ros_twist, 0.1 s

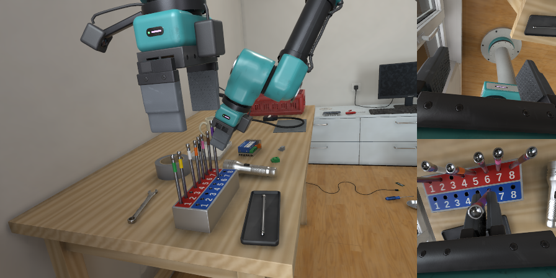R 687 -28 158, 50 -1 -87, -2 -100 0, 7. L 591 307 309, 0 0 -100, 0 -100 0, 94. Camera 440 610 369, 38 -88 -28, -92 -36 -12

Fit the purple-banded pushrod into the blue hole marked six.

right_twist: {linear: {x: 0.004, y: 0.004, z: -0.099}, angular: {x: 0.00, y: 0.00, z: 0.00}}
right_gripper: {position: 0.000}
left_twist: {linear: {x: 0.000, y: -0.001, z: 0.000}, angular: {x: 0.00, y: 0.00, z: 0.00}}
left_gripper: {position: 0.094}
